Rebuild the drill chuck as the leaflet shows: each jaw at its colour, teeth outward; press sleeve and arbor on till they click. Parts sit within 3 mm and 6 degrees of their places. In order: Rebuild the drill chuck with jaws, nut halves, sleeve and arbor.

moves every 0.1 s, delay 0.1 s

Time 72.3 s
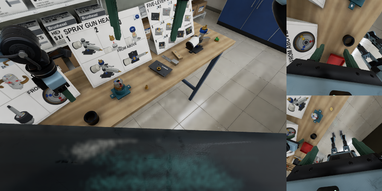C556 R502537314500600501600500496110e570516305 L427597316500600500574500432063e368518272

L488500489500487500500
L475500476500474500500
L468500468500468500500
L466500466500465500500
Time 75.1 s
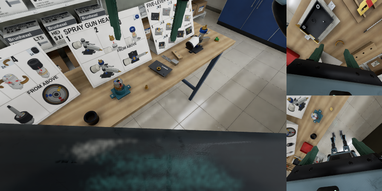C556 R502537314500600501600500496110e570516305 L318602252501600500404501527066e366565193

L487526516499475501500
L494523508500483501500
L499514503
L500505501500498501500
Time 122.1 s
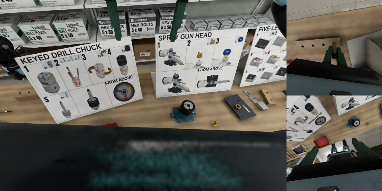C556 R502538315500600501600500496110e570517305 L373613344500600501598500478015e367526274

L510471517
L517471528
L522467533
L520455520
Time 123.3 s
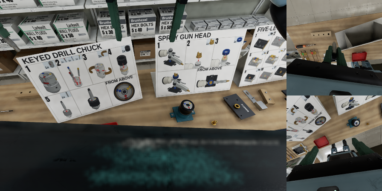C556 R502539316500600500600500496110e570517306 L385551346500600502598501479015e373505270

L497472483
L498486491
hold
hold
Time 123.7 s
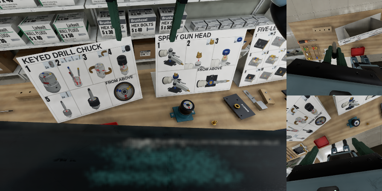C556 R502539316500600501600500496110e570517306 L384540339500600501598500479015e372501264

hold
hold
B499499497
B496495490
B492489480
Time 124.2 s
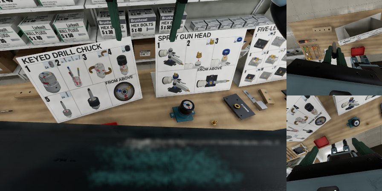C556 R502538316500600501600500496110e570517305 L384540339500600501598500479015e372501264

B488484469
B484480458
B481476450
B478472443
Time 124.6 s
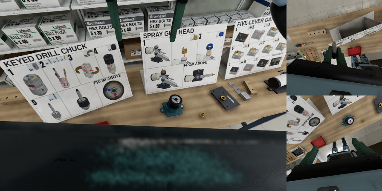C556 R502539316500600500600500496110e570517305 L384540339501600501598500479015e372501264

B475469437
B473468433
B472467430
B473466430
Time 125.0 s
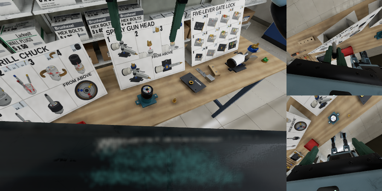C556 R502539316500600500600500496110e570517305 L384541339500600500598500479015e372501264

B473467430
B474469434
B476470438
B478473445
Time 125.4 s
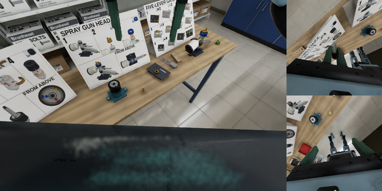C556 R502539316500600500600500496110e570517305 L384540339500600500598500479015e372501264

B481477452
B485481460
B489485469
B493490480
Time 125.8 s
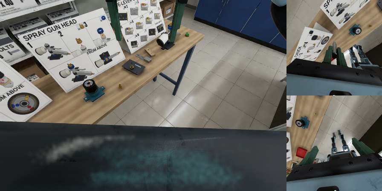C556 R502538316500600501600500496110e570517306 L384540339500600501598500479015e372501265

B497496491
hold
hold
L510512502500504500500 B500500500
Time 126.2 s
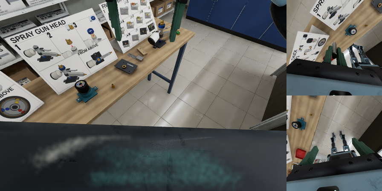C556 R502538316500600501600500496110e570517306 L384540339500600501598500479015e372501264

L525523502500509500500
L535532503500513500500
L539538504500515500500
L540542504500517500500
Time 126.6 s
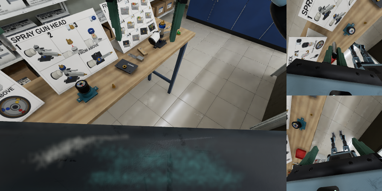C556 R502538316500600501600500496110e570517306 L393549340500600501594500467015e372502266

L541542504500517500500
L542542504500517500500e509507521
L542542504500516500500e510509523
L538541504500516499500
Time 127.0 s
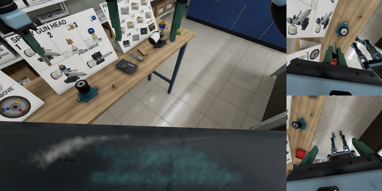C556 R502539316500600501600500496110e570517306 L411568342500600500583500445015e375505274

L532540503500514499500
L519532502501510500500
L508523500500506500500
L502512500500503500500
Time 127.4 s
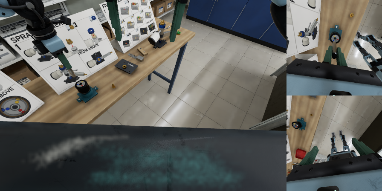C556 R502538316500600501600500496110e570517305 L424585342500600500570500429015e380508283

hold
hold
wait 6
L501500500
hold
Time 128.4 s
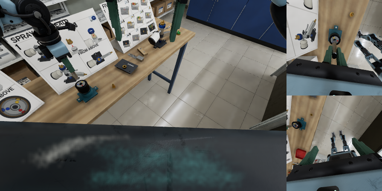C556 R502539316500600501600500496110e570517306 L425588343500600500569500427015e381509284

hold
hold
L501510500
L502520499499500499500
L501520499
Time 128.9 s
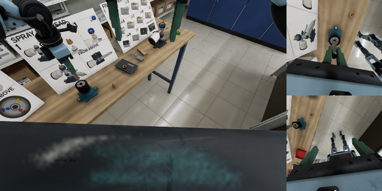C556 R502538316500600501600500496110e570517306 L426592343500600500568500427015e381510285

L500513500
L500512499
L500512499
L500511500
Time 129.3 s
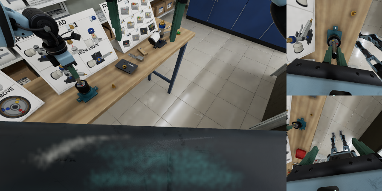C556 R502538316500600501600500496110e570517306 L426598342501600499569499427015e382512287

L501510500
L501509500
L500507500
L500511500
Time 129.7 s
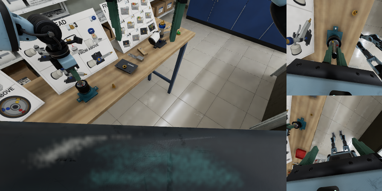C556 R502539316500600501600500496110e570517306 L426601343501600499569499427015e382514288

L500513500
L500513500
hold
hold
L499508499
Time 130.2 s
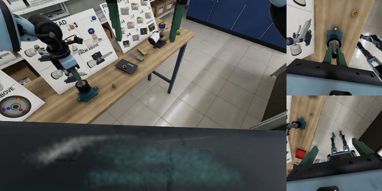C556 R502539316500600501600500496110e570517306 L426602343501600500569499427015e383514289

L499504499e497504499
L499499499e497502498
L500494499e498500498
L500489499e499496497
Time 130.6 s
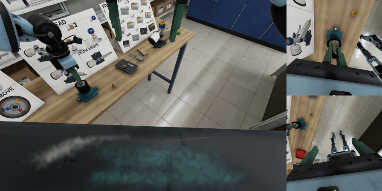C556 R502539316500600500600500496110e570517305 L426602342501600500569499427015e382514287

L501486500
L501489500
hold
L500494500
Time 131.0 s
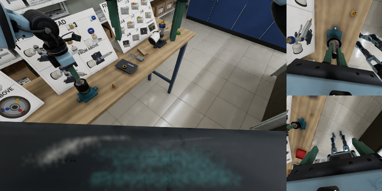C556 R502538316500600501600500496110e570517305 L426598342501600499568499427015e382513287

hold
hold
hold
hold
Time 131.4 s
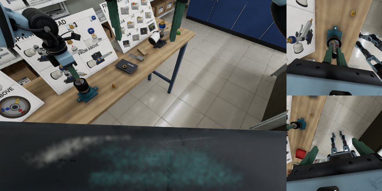C556 R502538316500600501600500496110e570517305 L426598342501600499568499427015e382513286

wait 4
L501497499
hold
hold
hold
L500501500
L500505500
L500506499
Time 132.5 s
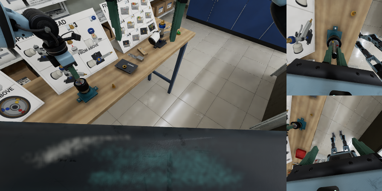C556 R502538316500600501600500496110e570517305 L426598342501600499568499427015e382513286

L501504499
L501502499
hold
hold
